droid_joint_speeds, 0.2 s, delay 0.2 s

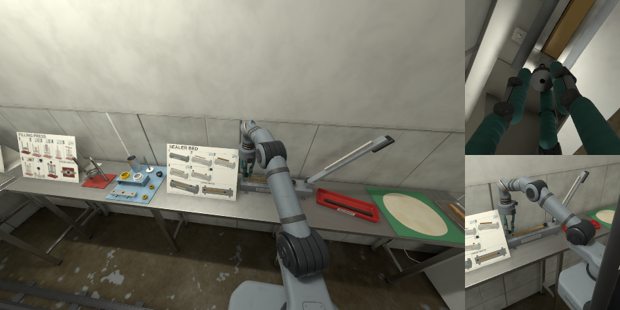R joints -5 -15 56 50 -26 88 -168, 677 183 114, 0 0 -100, -30 -95 0, 29. Torso joints 730. Camera 25 180 775, 77 10 -63, 13 -99 0

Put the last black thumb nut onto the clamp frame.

[0.02, -0.02, 0.03, 0.04, 0.03, -0.09, 0.04, 0.83, 0.000]
